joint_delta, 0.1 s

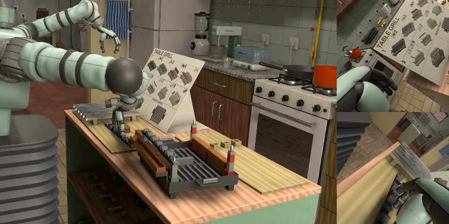R joints 72 70 -78 123 -98 46 143, 378 -121 907, 0 0 -100, 7 100 0, 51, tips 12 5 104, 19 74 105, 3 63 105. L joints 50 84 -18 99 120 -90 28, 509 370 1117, 0 -1 -100, -90 44 0, 40, tips 13 -13 104, 18 -65 105, 3 -66 105. Torso joints 250. Base. Camera -73 -1350 1340, 44 86 -27, 89 -45 4

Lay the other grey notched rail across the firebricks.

R506506505504507508497485t502521498i499482499m500498500 L500501500500500500500501t500500500i500500500m500500500
